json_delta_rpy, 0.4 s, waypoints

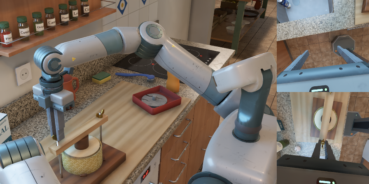R 602 112 1138, 0 0 -100, -100 8 0, 16. L 328 475 1152, 0 0 -100, 0 -100 0, 128. Base. Camera -48 758 1779, 43 -77 -48, -87 -50 2

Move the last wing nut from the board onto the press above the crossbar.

{"right": {"position": {"x": 0.6, "y": -0.4, "z": -4.8}, "grip": 0.01}, "left": {"position": {"x": -0.1, "y": 0.2, "z": -0.1}, "rotation": {"roll": 0.1, "pitch": -0.1, "yaw": 0.0}}, "base": {"forward": 0.0, "left": 0.1, "turn_left": 0.0}}
